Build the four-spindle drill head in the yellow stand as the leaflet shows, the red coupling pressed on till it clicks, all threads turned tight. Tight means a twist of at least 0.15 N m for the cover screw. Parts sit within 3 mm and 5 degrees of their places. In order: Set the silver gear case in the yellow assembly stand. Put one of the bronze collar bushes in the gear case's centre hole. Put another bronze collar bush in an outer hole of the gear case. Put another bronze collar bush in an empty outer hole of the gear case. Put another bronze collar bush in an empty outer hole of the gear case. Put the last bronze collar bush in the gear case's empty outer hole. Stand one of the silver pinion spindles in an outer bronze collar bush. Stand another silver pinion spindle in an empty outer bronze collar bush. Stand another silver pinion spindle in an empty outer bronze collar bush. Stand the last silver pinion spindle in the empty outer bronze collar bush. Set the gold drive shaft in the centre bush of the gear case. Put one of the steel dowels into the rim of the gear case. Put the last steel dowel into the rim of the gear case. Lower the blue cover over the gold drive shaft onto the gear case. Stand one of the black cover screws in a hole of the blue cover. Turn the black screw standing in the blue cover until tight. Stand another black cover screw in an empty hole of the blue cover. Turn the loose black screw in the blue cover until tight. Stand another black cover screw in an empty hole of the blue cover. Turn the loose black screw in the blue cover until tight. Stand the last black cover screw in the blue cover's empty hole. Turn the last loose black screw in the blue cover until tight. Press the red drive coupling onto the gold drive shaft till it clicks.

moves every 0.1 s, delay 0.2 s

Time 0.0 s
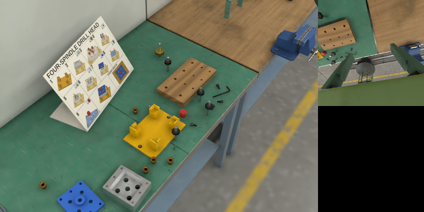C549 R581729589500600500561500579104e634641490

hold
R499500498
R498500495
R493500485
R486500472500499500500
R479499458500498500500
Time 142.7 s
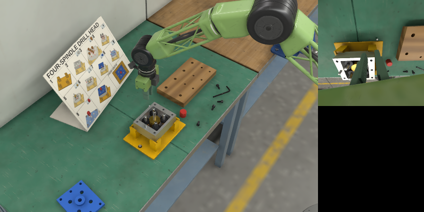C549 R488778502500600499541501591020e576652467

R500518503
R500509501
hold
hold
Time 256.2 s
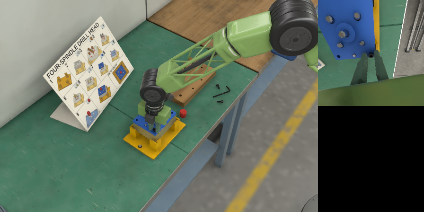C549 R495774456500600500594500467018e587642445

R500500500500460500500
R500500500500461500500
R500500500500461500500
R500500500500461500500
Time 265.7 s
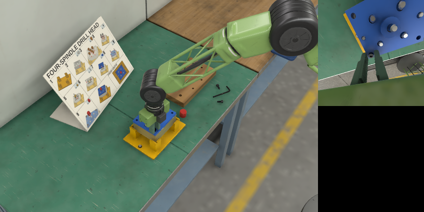C549 R495774456500600500564500576018e587642445

R500500500500460500500
R500501500500461499500
R500501500500461499500
R500500500500461500500
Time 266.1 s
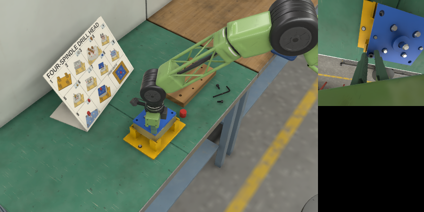C549 R495774456500600500509500600018e587642445

R500499500500461501500
R500500500500461500500
R500501500500461500500
R500500499500461500500
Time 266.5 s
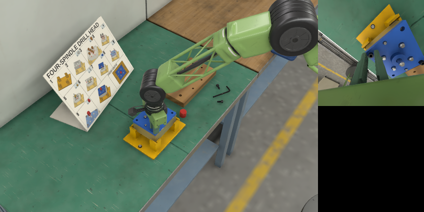C549 R495774456500600500445500583018e587642445

R500499500500461500500
R500500500500461500500
R500500500500461500500
R500500500500460500500
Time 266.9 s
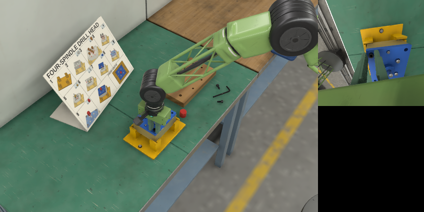C549 R495774456500600500407500537018e587642445

R500500500500460500500
R500500500500461500500
R500500500500461500500
R500500500500463500482
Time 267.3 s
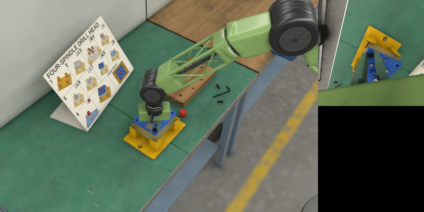C549 R495774456500600500403500477018e587642445

R500500500500476500500
hold
R500500500500499500500
hold
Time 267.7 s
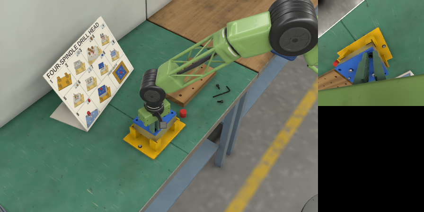C549 R495774456500600500422500438011e587642445

hold
hold
hold
R500500500500517500500
R500500500500534500500
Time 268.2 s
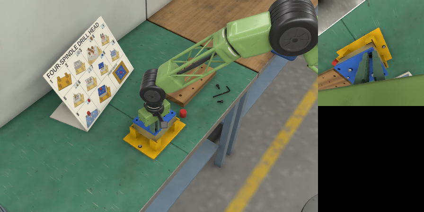C549 R495774456500600500422500438010e587642445

R500500500500539500500
R500500500500539500500
R500500500500539500500
R500500500500539500500
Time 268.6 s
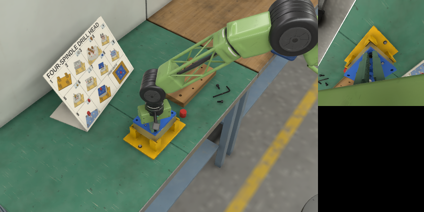C549 R495775456500600500402500481010e587642445

R500500500500539500500
R500500500500539500500
R500500500500539500500
R500500500500539500500
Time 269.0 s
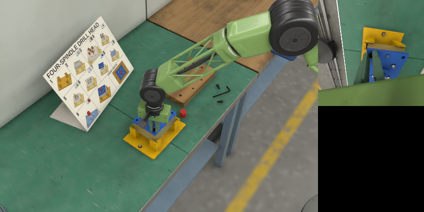C549 R495775456500600500406500533010e587642445

R500500500500539500500
R500500500500539500500
R500500500500540500500
R500500500500540500500
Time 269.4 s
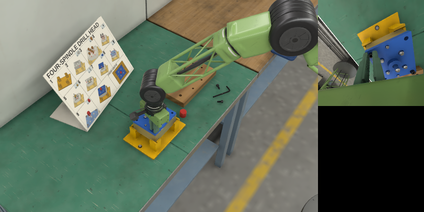C549 R495775456500600500447500585010e587642445

R500500500500539500500
R500500500500539500500
R500500500500539500500
R500500500500539500500
